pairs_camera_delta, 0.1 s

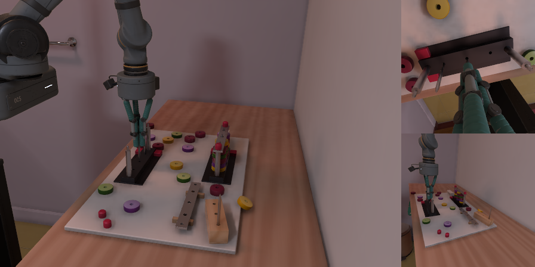R -177 24 1014, -3 92 38, 34 37 -87, 4. Base. Camera 504, 3 -93 -38

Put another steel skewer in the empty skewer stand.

position x=+0 y=+6 z=+2 rotation rx=-0.1 ry=+0.0 rz=-0.1 grip=-4
